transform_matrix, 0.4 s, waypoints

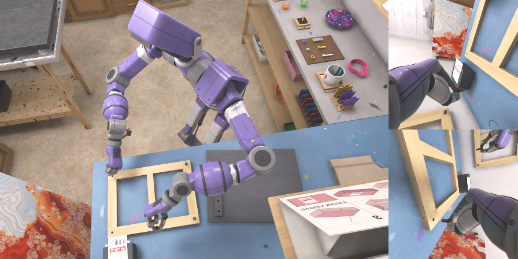R 590 38 77, 67 -12 -74, 19 98 1, 2, tips 16 34 124, 16 57 126, 6 45 62, -10 43 56. L 555 403 166, 43 52 -74, -77 64 0, 2, tips 17 -35 124, 16 -57 125, 6 -46 63, -10 -43 56. Base. Camera 525 663 1230, -28 -41 -87, -78 62 -4
right matrix: -0.720 0.191 0.667 0.590 0.150 0.981 -0.120 0.038 -0.678 0.014 -0.735 0.077; gripper: 0.002; thumb: 0.016 0.034 0.124; index: 0.016 0.057 0.126; middle: 0.006 0.045 0.062; ring: -0.010 0.043 0.056
left matrix: -0.477 -0.769 0.427 0.555 -0.569 0.640 0.516 0.403 -0.670 0.003 -0.742 0.166; gripper: 0.002; thumb: 0.017 -0.035 0.124; index: 0.016 -0.057 0.125; middle: 0.006 -0.046 0.063; ring: -0.010 -0.043 0.056
base: 0.000 0.000 0.000

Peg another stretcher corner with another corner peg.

right matrix: -0.719 0.190 0.669 0.589 0.149 0.982 -0.118 0.038 -0.679 0.015 -0.734 0.058; gripper: 0.000; thumb: 0.018 0.051 0.118; index: 0.018 0.041 0.119
left matrix: -0.476 -0.769 0.427 0.555 -0.569 0.640 0.517 0.403 -0.670 0.003 -0.742 0.166; gripper: 0.000; thumb: 0.018 -0.050 0.119; index: 0.019 -0.041 0.119
